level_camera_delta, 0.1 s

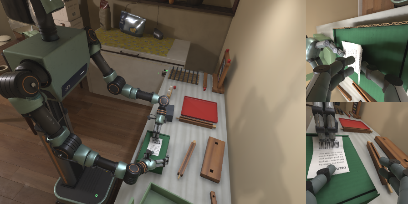R 104 896 580, 60 40 69, 80 -28 -53, 85, tips 0 -51 146, 12 51 147, -12 51 147. L 88 892 700, -16 68 -72, 22 73 64, 9, tips 0 14 146, 12 -12 147, -12 -12 146. Base. Camera 1831, 5 65 76, 100 -8 0

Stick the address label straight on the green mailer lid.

R498512496495500498504t500497500i500500500m500501500 L502499509510507491513t500508499i500494500m500494501
